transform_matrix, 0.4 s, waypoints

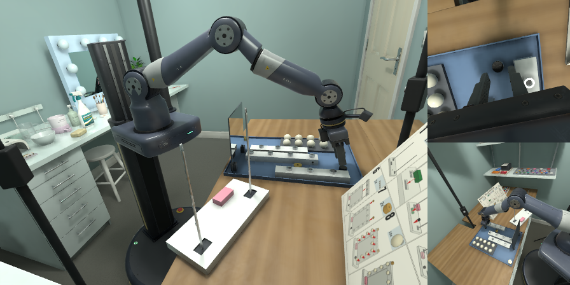R 678 293 55, 22 13 -97, 50 -87 0, 35. Base. Camera 843 -413 454, -66 62 -43, 72 68 -12
matrix: 0.839 0.496 0.222 0.678 0.480 -0.868 0.126 0.293 0.256 0.001 -0.967 0.055; gripper: 0.035
base: 0.000 0.000 0.000

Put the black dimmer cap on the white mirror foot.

matrix: 0.840 0.497 0.218 0.687 0.481 -0.868 0.126 0.300 0.252 -0.001 -0.968 0.022
base: 0.000 0.000 0.001
